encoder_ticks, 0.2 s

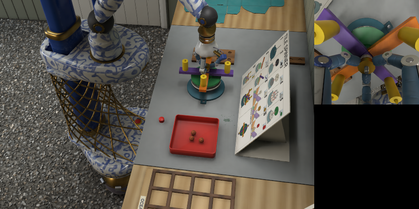R joints -22 29 -25 99 14 56 136, 528 27 110, 0 0 -100, -81 -59 0, 25, tips 0 -21 132, 18 9 131, -17 10 132. Torso joints 496. Base. Camera 983 -1106 1228, -36 58 -73, 89 46 -7
1794,2377,1764,3169,2209,2683,3591,25,0,-21,132,18,9,131,-17,10,132,496,0,0,2048

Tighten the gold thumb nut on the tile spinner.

1797,2377,1768,3169,2206,2682,3572,10,0,-10,125,1,5,121,-4,-5,120,496,0,0,2048
